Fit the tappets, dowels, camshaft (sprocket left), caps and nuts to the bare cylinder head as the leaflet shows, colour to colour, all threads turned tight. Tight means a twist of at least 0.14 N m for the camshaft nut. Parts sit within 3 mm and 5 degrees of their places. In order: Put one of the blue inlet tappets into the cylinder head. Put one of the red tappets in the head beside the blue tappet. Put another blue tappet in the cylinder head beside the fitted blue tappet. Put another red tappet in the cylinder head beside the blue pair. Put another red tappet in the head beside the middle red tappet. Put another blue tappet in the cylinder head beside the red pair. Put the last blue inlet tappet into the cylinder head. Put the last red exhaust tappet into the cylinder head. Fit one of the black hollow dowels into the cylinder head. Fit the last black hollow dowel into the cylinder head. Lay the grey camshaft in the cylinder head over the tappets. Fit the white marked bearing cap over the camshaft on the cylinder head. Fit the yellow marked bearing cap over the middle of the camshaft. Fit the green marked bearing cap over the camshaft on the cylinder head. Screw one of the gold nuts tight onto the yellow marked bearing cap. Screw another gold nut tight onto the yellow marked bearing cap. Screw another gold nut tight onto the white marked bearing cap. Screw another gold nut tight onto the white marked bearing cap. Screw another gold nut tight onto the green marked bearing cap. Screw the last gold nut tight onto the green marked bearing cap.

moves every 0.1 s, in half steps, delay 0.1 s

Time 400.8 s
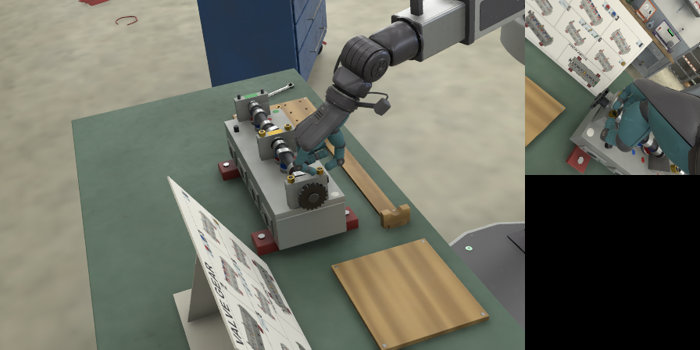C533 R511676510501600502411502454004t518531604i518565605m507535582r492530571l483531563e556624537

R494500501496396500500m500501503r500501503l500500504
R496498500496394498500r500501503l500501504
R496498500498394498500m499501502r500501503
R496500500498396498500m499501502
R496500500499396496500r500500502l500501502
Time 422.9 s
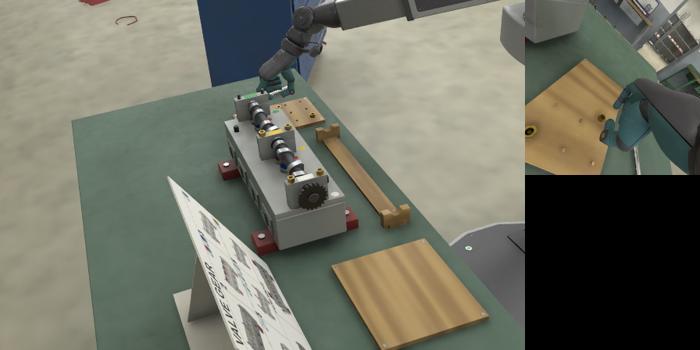C533 R489709656500600500403500474008t517529604i518567605m506536586r491531579l482532570e537652657

R499500496
hold
hold
hold
R500516498
R500530496
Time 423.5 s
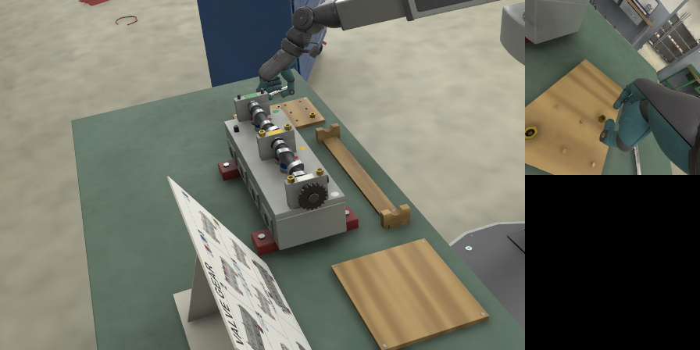C533 R489709656500600500403500474008t517529604i518567605m506536586r491531579l482532570e537652657

R500532496
R500526498
R498522498
R498520498
R500512500
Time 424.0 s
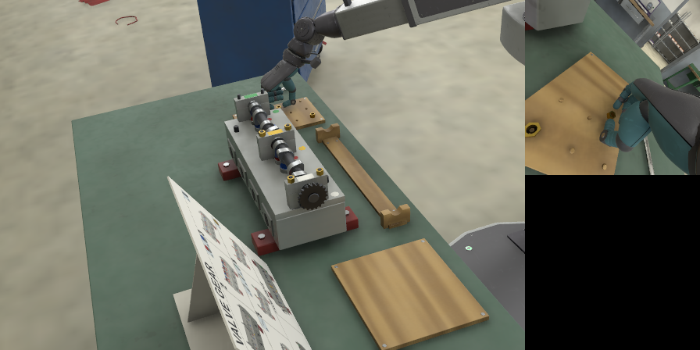C533 R489717655500600500403500474008t517529604i518567605m506536586r491531579l482532570e537659656

R500504500
Ri500500501
hold
Rt500502500i500499501
Rt500505499i500496500
hold
Rt500504500i501496500
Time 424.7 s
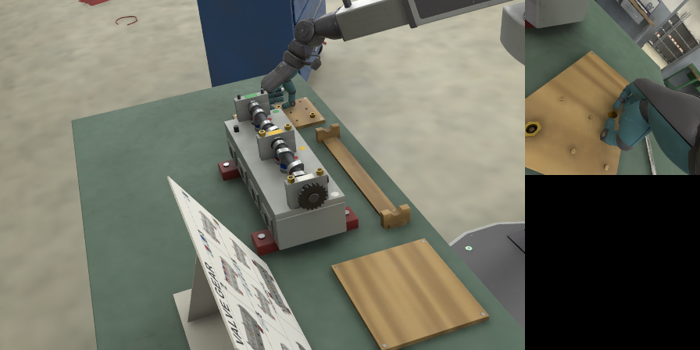C533 R489717655499600500403499474004t517531604i518565604m506536586r491531579l482532570e537660656

Ri501496500
Ri501496500
Rt500502500i500496500
Rt500501500i499500501
Rt500500499i500499500m500500499r500500498l501500499
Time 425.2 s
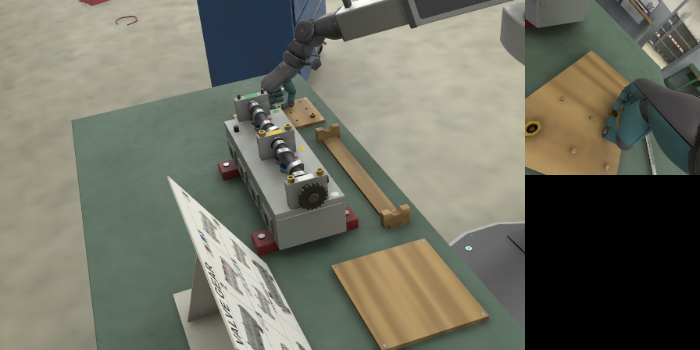C533 R489718655500600500403500474000t517535604i519560604m506536586r491531579l482532570e537660656

Rt501503497i501496498m500498496r501499496l502499497
R498500500l502499496
R498492500t501505498i501495498m500498496r500499496l502499496
R498482500t500504499m500498496r500499496l502499496
R500474498500496500500m500498496r500499496l501499496
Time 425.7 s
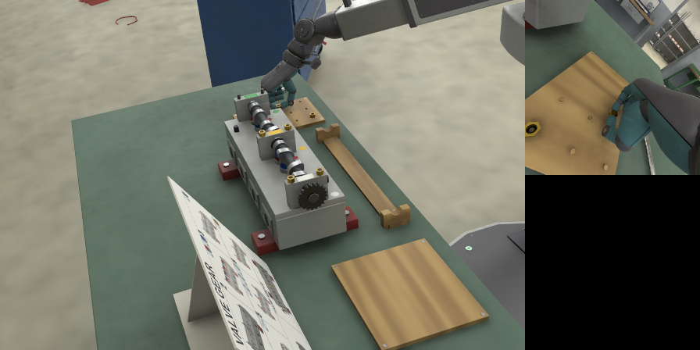C533 R489716655500600500403500474000t518535603i519559604m506534582r492530575l483531566e537659656

R499468496500490498500t500504498m500499496r500499496l501499496
R495460489500480498500m500499496r500499496l501500497
R492450481498470500500m500499496r500499496l501500497
R489446476498464500500m500499496r500499496
R489444474500462500500
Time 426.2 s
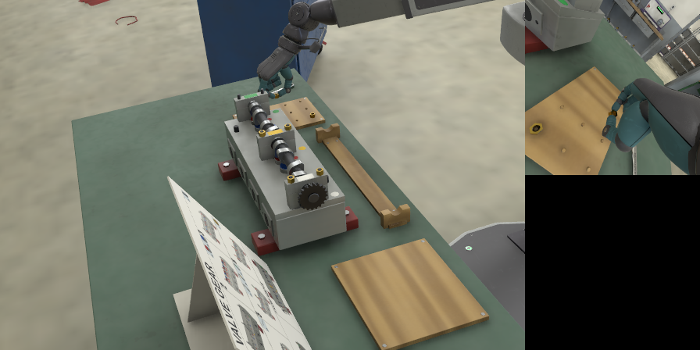C533 R488705652500600500410500457000t518536604i519559604m507532576r492529570l484530560e535650657

R487442472500462500500m500500497r500499496l500501499
R487444472498464500500
R489446472498464498500
R489444472500462498500m500501498r500500497l500501499
R487444472498462500500
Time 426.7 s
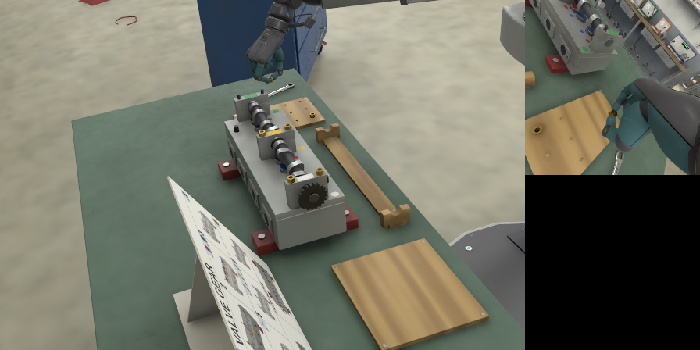C533 R485688644500600501433501426000t518536604i519559604m507532572r492528566l484531557e524635657

R486444470498462500500
R486448466500464498500
R485452462500464498500
R483458456498462500500
R482464451498462500500
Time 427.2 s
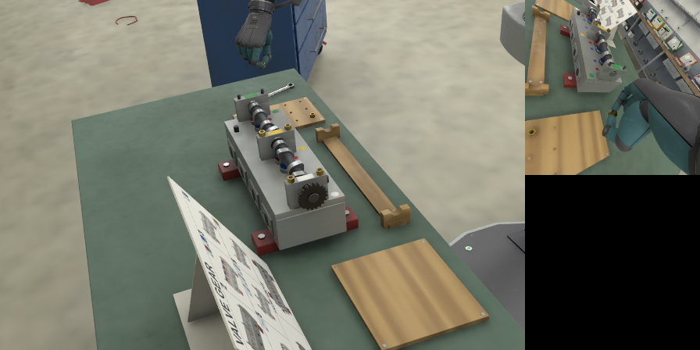C533 R482675635500600501461501408000t518536604i519559604m507533571r492528565l483531556e515624655

R478470449498464498500
R477480445500464498500
R477488441500462500500
R479492441498464500500
R477496439498464500500
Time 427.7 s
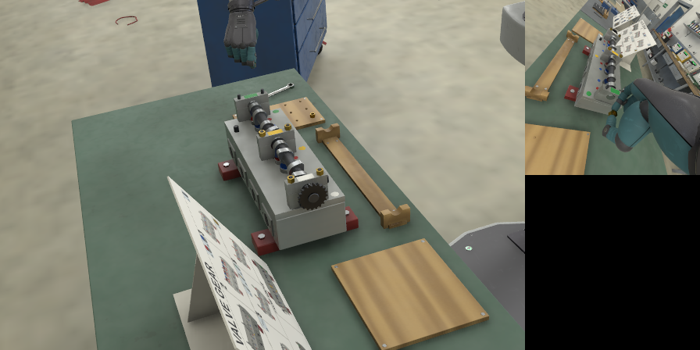C533 R477668620500600500496500400000t518536604i519559604m507533571r492528565l483531556e500618644

R477500439500462500500
R477502441500462498500
R477502441500464498500
R477504441498466500500
R481506445498468500500
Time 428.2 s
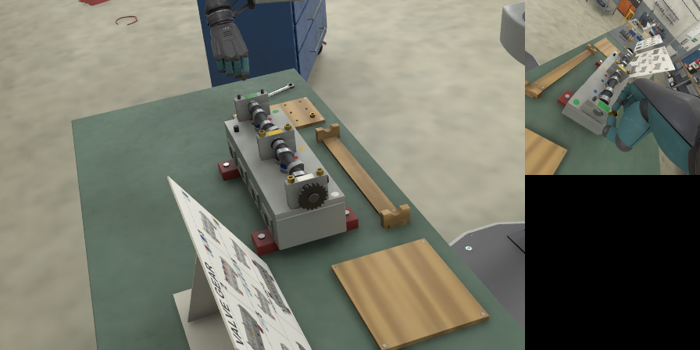C533 R471668603500600500531500405000t518536604i519559604m507533571r492528565l483531556e484618627

R486510464500482500500
R491512479500494500500
R495508491
hold
hold
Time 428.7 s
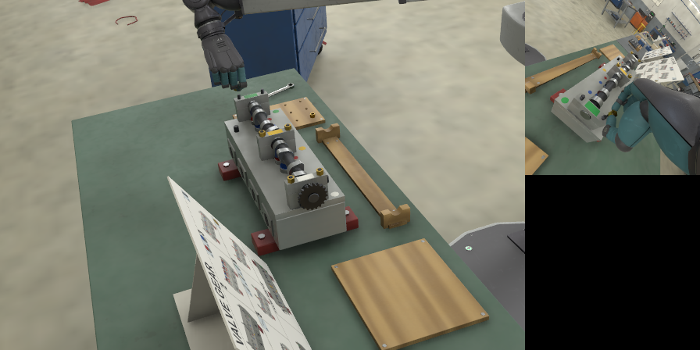C533 R468671596500600500542500409000t518536604i519559604m507533571r492528565l483531556e477620618

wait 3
R500498502
hold
R500500500
hold
hold
R501508504
R505516507
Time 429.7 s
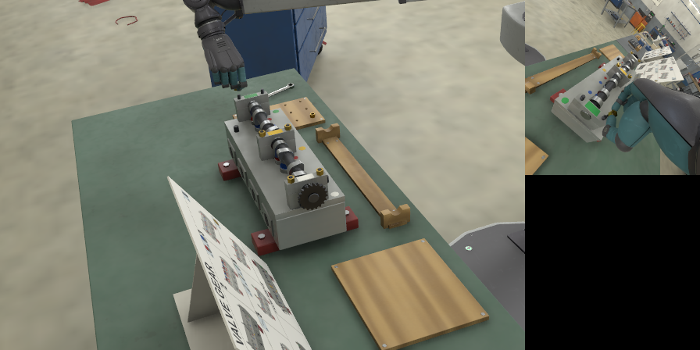C533 R468671597500600500542500409000t518536604i519559604m507533571r492528565l483531556e478621619

R503516504
R500510500
R498506498
R498504498
R500504498
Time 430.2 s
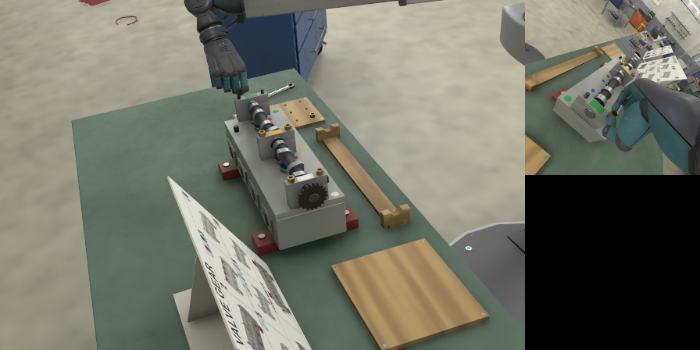C533 R468674597500600500542500409000t518536604i519559604m507533571r492528565l483531556e478623619

R500504498
R500504498i500495497m500500499r500501498
R500506500
R500508500
R500506500
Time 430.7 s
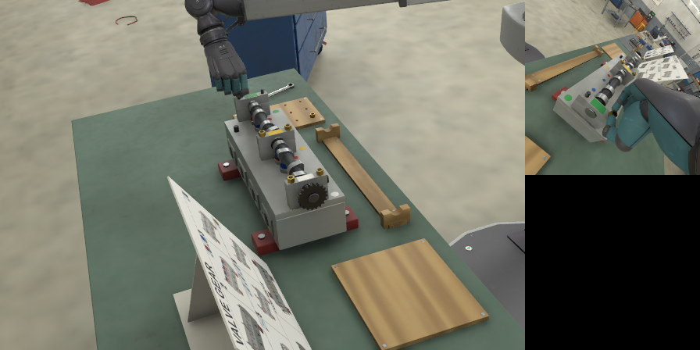C533 R469676597500600500542500409000t518536604i519559604m507533570r492528564l483531556e478625619

R500504500
hold
hold
R500502500500546500500
R500502502500592500500
R502502502500606500500
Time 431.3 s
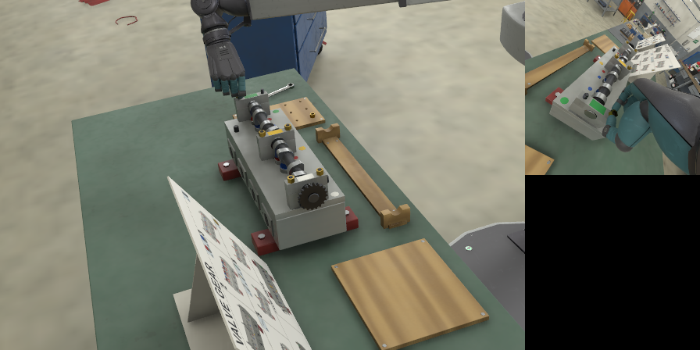C533 R468676597501600500520500402000t518536604i519559603m507533570r492529564l483531556e481625620

R500502502500608502500
R502502502500608502500
R502502502502608502500
R502502502502608502500
R504502500501608504500
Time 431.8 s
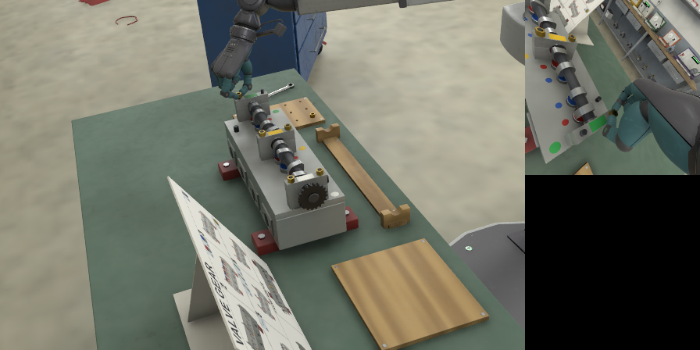C533 R469676598502600500427501432000t517536603i519559603m507533570r492529564l483531556e508625619

R504502500502608502500
R504500500502608502500t500502499i501494497
R502500498502606502500
R502500498502608502500
R502500498504608502500
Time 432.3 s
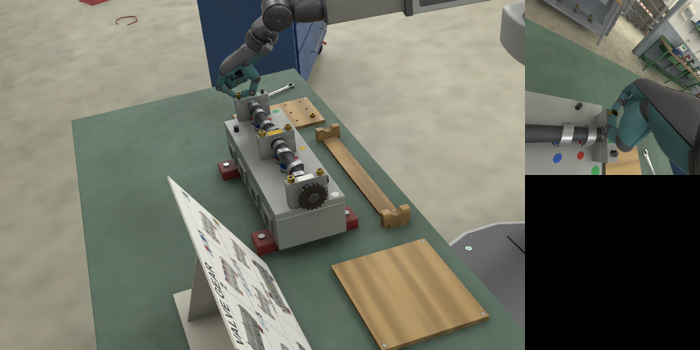C533 R469676597501600498407502537000t517536603i519560604m507533570r492529564l483531556e521625594

R502500498504608502500
R502500498504608500500
R500500498502608500500
R500500496502608500500
R500500496502608498500
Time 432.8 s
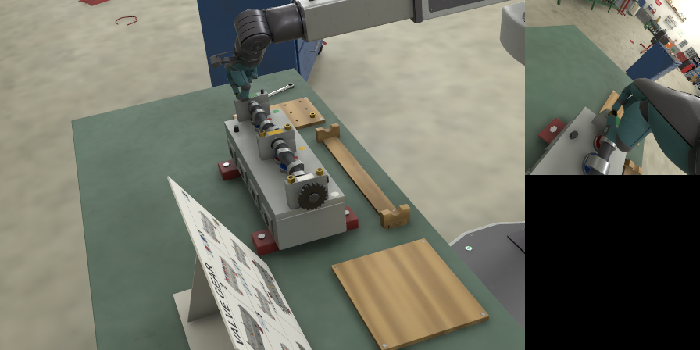C533 R470676597499600499474501596000t518536604i519559603m507532570r492529564l483531556e508625578

R499500496502606498500
R499500496500600498500
R498500498500562498500
hold
R500498498500504498500
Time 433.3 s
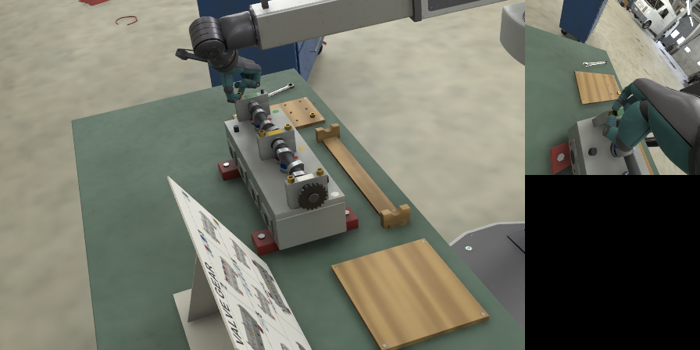C533 R470676597499600500550500587000t517536604i519560604m507532570r492529564l483531556e485625575

hold
hold
R500500498500496500500t500502500i501495498
R500498498500494500500t500501500i500498499r500500499
R500496498500490500500t500499500i500501500r500499500
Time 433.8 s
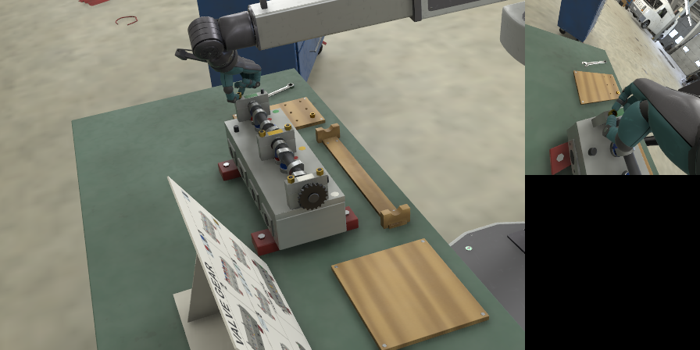C533 R470676597500600500549500587000t518536604i519560604m507532570r492529564l483531556e484625575

R500496500500480500500r499500500
R500498500500448500500i500501500r500501500
R500498502500412500500t500499500r500501500
R500498502500398500500t500497500i500502500r500500499
R500498502502394502500t500497500
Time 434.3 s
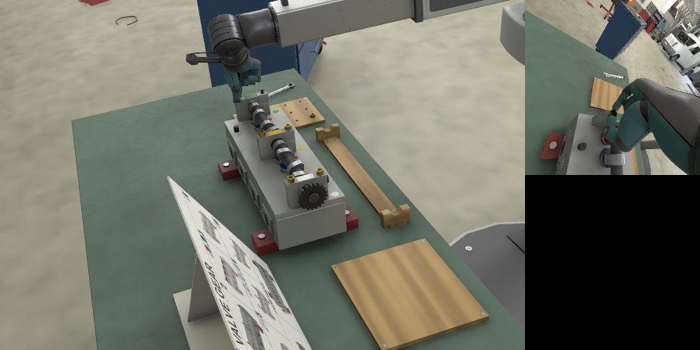C533 R470676597500600499502501600000t518535604i518563605m507532570r493529565l483531557e495625574

R500498504502394502500
R500498504500394502500m500500502r500500501l500500501
R498500504500394502500m500501508r500500503l500500506
R498500504500394502500m500502509r499502509l500499507
R498500504498394502500m500502509l499500507
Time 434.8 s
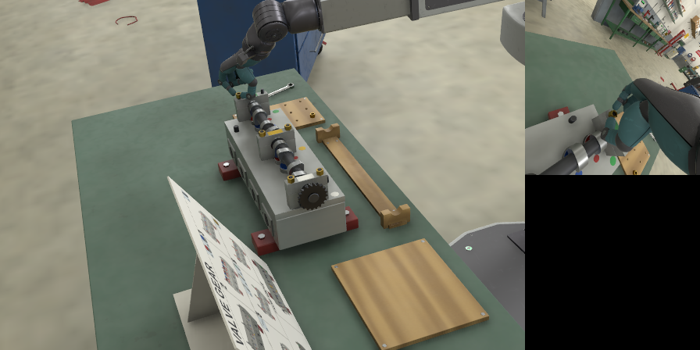C533 R469676597501600500416501555001t518532604i518564604m507533574r493528567l483531559e518624586

R498500504498394502500m500502506r499501505l500500506
R498500504498392502500m500502504r500501503l500500505
R496500503498394502500m500501503r500501503l500500504
R494498501498396502500m500501503r500501503
R494500501498394500500l500501502
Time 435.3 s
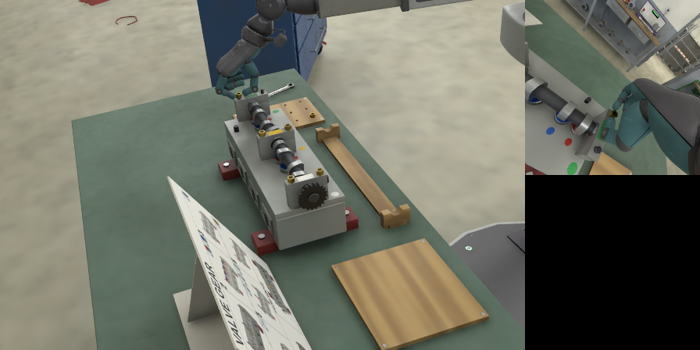C533 R469676597501600501409501459003t518532604i518564604m507535583r492531576l482531567e519624609

R496500501498394500500m499501503l500501502
R496500500496394500500
R496502500496394498500l500501502
R496502500498394498500m500500501
R498502500500394498500
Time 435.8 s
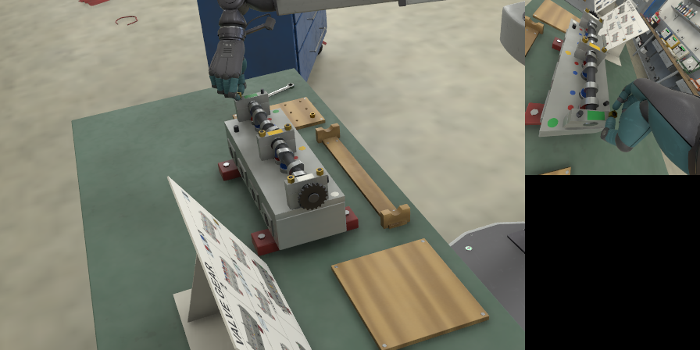C533 R468676597500600500486500401003t518532604i519564604m506536586r492531578l482532570e497625622

R498502498500402498500
R498500498498438498500
R498500500499476496500
R500500502500496498500
R498500500
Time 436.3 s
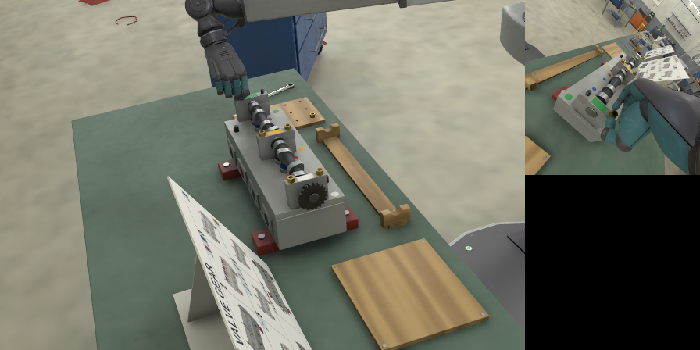C533 R468676597500600500543500410003t518532604i519564604m506536587r492531578l482532570e478625619

hold
hold
hold
R500500500500502500500t500503500i500497500
R500500500500504500500t500505500i500496499
R500500500500508500500i500496499
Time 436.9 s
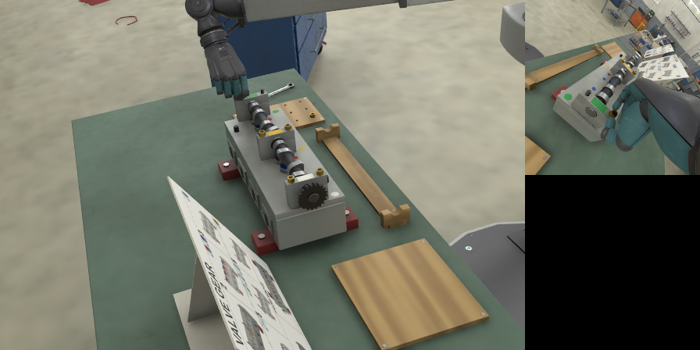C533 R468676597500600500541500409001t518533604i519563604m506536587r492531578l482532570e478625619

R498500500500518500500t500499500i501496499
R500500502500552500500i500500501
R500500502500586500500t500501498i500498499m500500499r500500499l501500500
R501500504500602500500t500505498i500496498m500498496r500499496l501500497
R501500504500606502500t501506497i501494496l502499496
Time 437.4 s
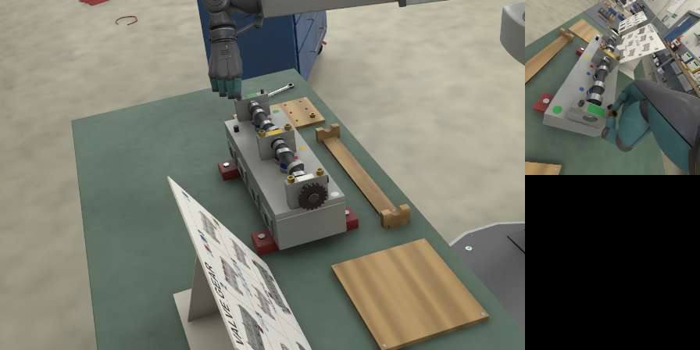C533 R468677597501600500493500400000t517534604i519560604m506536586r492531578l482532570e488625622

R502500502500606502500m500498496r500499496
R502500502502604502500t501506498i501493497m500498496r500499496l502499496
R502498500502604502500m500498496r500499496l501499496
R504498500502606502500m501499496r500499496l501499496
R504500499502606502500t502506497m501499496r500499496l501499496
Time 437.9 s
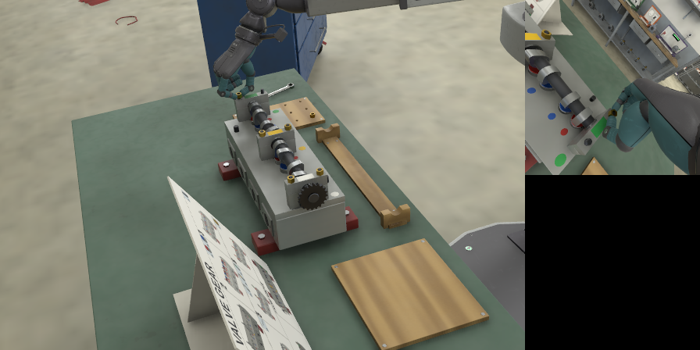C533 R469677598502600499412501453000t517535604i519559604m506533580r492530572l484530563e513625615

R504500499502604502500m500499496r500499496l501500497
R502500498504604502500m500499496r500499496
R502500498504606502500m500499496r500499496l500501499
R502498498504606502500
R500498498504604500500m500500497r500500496l500501499
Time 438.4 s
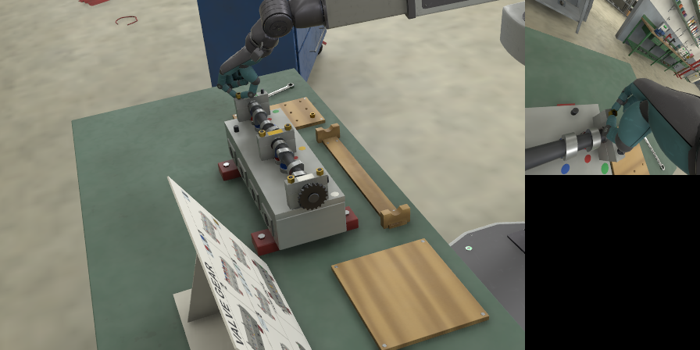C533 R470677598500600498413501549000t518536604i519559604m507532574r492528568l484530559e521625593

R500498496502606500500
R500500496502606500500
R498500498502606498500m500501498r500500497l500500499
R498498498502606498500
R498498498502606498500
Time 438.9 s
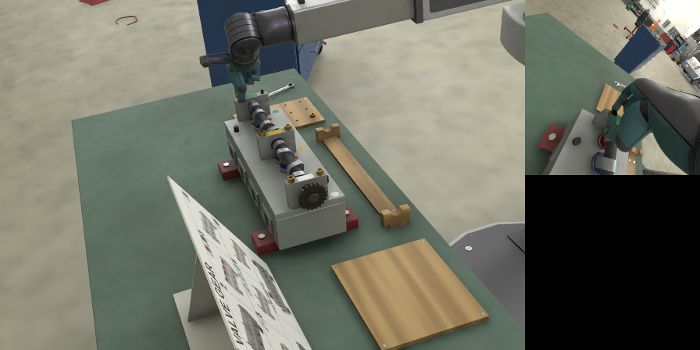C533 R470677597499600499495501600000t518536604i519559604m507532571r492528565l483531557e503625576

R496500498500598496500
R496498498500562496500
R498498500
hold
Rt501504498i501495497r499501499
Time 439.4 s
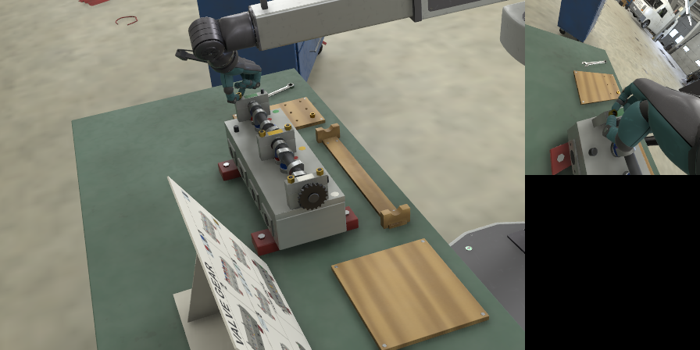C533 R470677597499600500550500587000t517536604i519559604m507533570r492528564l483531556e484626575

Rt500502498i500497498
R500498500500498500500t500501499i500499499r500500499
R500496500500496500500t500499500i500501500r500499500
R500496500500492500500
R500496502500482500500t500499500
R500498502500448500500t500499500i500501500
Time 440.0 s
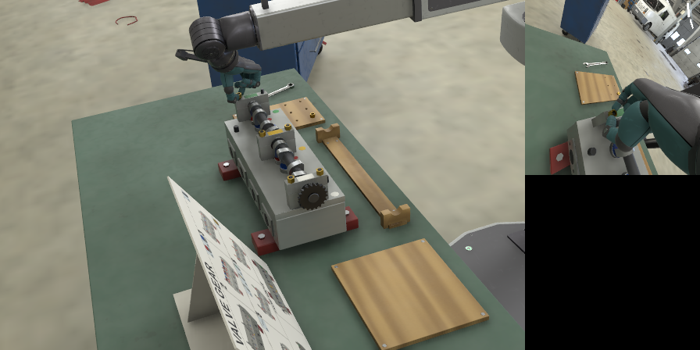C533 R470676597500600500547500588000t517535604i518561605m507533570r492528564l483531556e485625575

R500498502500414500500t500496501i499503500
R502498502500398500500t500496499
R500498504500394500500
R500500504500394500500t500500499i500501500m500501507r500501505l500499504
R500500502500394502500m499501511r500501506l500500509
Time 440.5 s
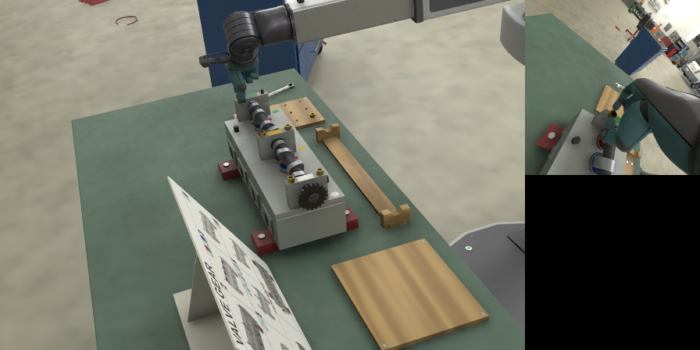C533 R470676597501600500472501596003t517531604i518564605m507533570r492528564l483531556e505625577

R500500502500394502500m499502511r499502510l500500507
R498500504498394502500m500502506r499502507l500502509
R498502504498394502500i500499500m500503505r499502505
R498500504498396502500m500501503r500501503l500501505
R498500502498396502500m500501503r500501502
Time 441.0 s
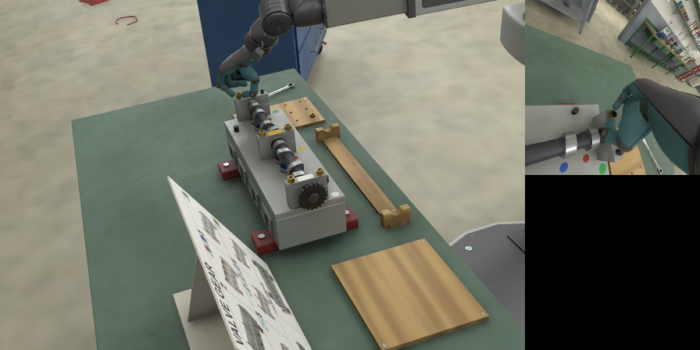C533 R469676598501600500404501527003t517531604i518565605m507535582r491530576l482531567e521624595

R496500501498394502500m500501502l500501502
R494500501496394500500m500501502l500501502
R494500499496396500500m500501502
R496502500496394500500
R496502500496394498500
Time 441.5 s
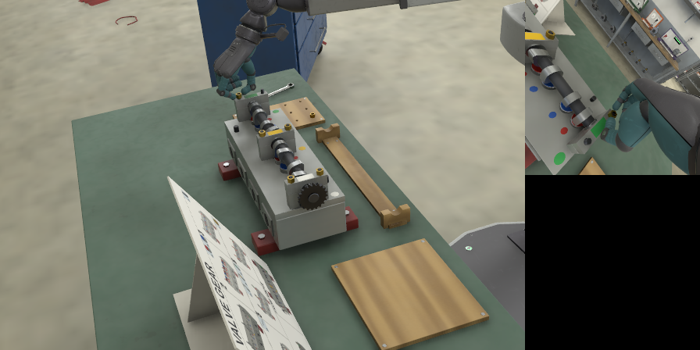C533 R469676597500600501425501434004t517532604i518564605m507536586r491531578l482532570e512624616

R496502498498392498500
R498502498498394498500
R498502498499394496500
R498502498499402496500
R498500498499440496500
